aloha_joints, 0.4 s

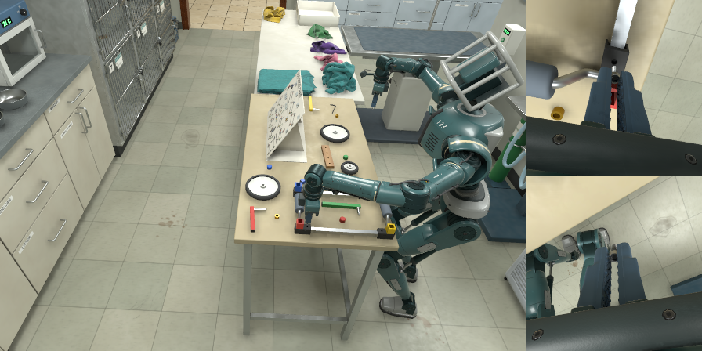R joints 93 70 -73 121 -79 106 54, 361 -299 995, 0 0 -100, -2 -100 0, 8. L joints 101 59 -108 71 -81 84 -155, 521 451 895, 0 0 -100, -25 97 0, 8. Torso joints 328. Base. Camera 450 1370 1882, 20 -73 -66, -96 -29 4
[1.770, 1.031, -1.891, 1.232, -1.422, 1.463, -2.710, 0.07, 1.627, 1.230, -1.279, 2.116, -1.372, 1.856, 0.934, 0.08, 0.328, 0.000, 0.000, 0.000]

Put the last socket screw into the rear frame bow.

[1.750, 1.027, -1.891, 1.224, -1.417, 1.447, -2.716, 0.00, 1.627, 1.229, -1.279, 2.116, -1.372, 1.856, 0.934, 0.00, 0.328, 0.000, 0.000, 0.000]
